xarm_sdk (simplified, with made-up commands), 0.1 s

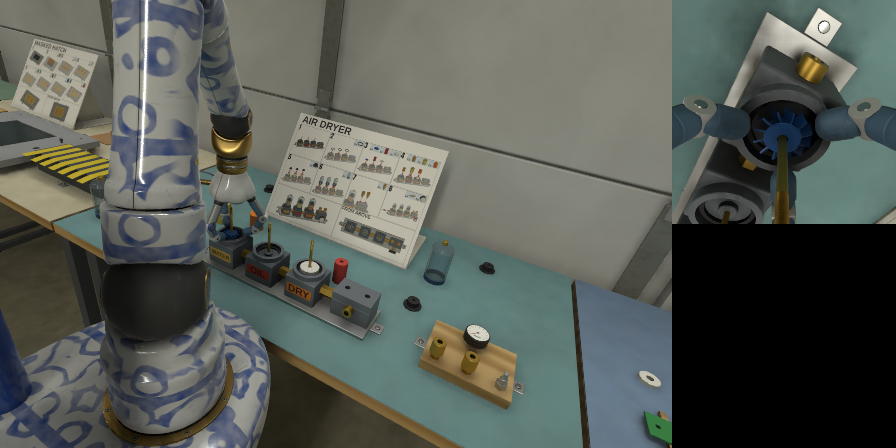R 376 181 73, 0 0 -100, 100 0 0, 45, tips 0 -32 133, 26 15 132, -26 15 132. Base. Camera -152 -301 510, 80 36 -48, 47 -87 13
arm.set_servo_cartesian([376.5, 181.3, 73.0, -179.9, -0.2, 90.0])
arm.set_gripper_position(269)
arm.move_thumb(0.0, -31.7, 132.7)
arm.move_index(26.1, 14.8, 132.4)
arm.move_middle(-26.0, 14.6, 132.2)
base.move(0.0, 0.0, 0.0)

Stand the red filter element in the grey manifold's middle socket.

arm.set_gripper_position(288)
arm.move_thumb(0.0, -32.4, 132.9)
arm.move_index(27.2, 15.6, 132.5)
arm.move_middle(-28.1, 15.9, 132.8)
base.move(0.0, -0.2, 0.0)
